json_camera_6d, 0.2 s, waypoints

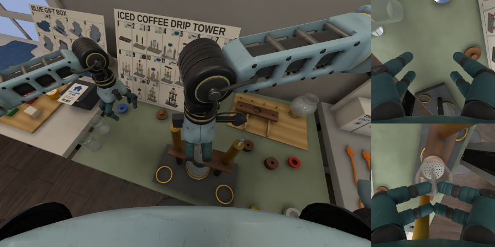R 28 54 382, 0 55 83, 0 83 -55, 3, tips 19 -8 109, 19 12 110, -19 7 108, -19 -7 108. L -239 -56 557, 0 53 85, 71 -60 37, 62, tips 19 39 131, 19 -39 131, -19 -39 131, -19 39 131. Base. Head 0 58. Camera 1335, 0 -53 -85
{"right": {"position": [0.028, 0.054, 0.382], "rotation": [1.000, -0.003, -0.004, 0.000, 0.834, -0.552], "gripper": 0.003, "thumb": [0.019, -0.008, 0.109], "index": [0.019, 0.012, 0.110], "middle": [-0.019, 0.007, 0.108], "ring": [-0.019, -0.007, 0.108]}, "left": {"position": [-0.239, -0.056, 0.557], "rotation": [-0.707, -0.600, 0.374, 0.707, -0.602, 0.370], "gripper": 0.062, "thumb": [0.019, 0.039, 0.131], "index": [0.019, -0.039, 0.131], "middle": [-0.019, -0.039, 0.131], "ring": [-0.019, 0.039, 0.131]}, "base": [0.000, 0.000, 0.000], "head": [0.001, 1.012]}

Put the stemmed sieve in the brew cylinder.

{"right": {"position": [0.028, 0.057, 0.387], "rotation": [1.000, -0.003, -0.004, 0.001, 0.836, -0.549], "gripper": 0.000, "thumb": [0.019, -0.005, 0.108], "index": [0.019, 0.007, 0.107], "middle": [-0.019, 0.007, 0.107], "ring": [-0.019, -0.006, 0.107]}, "left": {"position": [-0.238, -0.056, 0.556], "rotation": [-0.703, -0.607, 0.371, 0.711, -0.597, 0.370], "gripper": 0.062, "thumb": [0.019, 0.039, 0.131], "index": [0.019, -0.040, 0.131], "middle": [-0.019, -0.039, 0.131], "ring": [-0.019, 0.039, 0.131]}, "base": [0.000, 0.000, -0.001], "head": [-0.001, 1.010]}
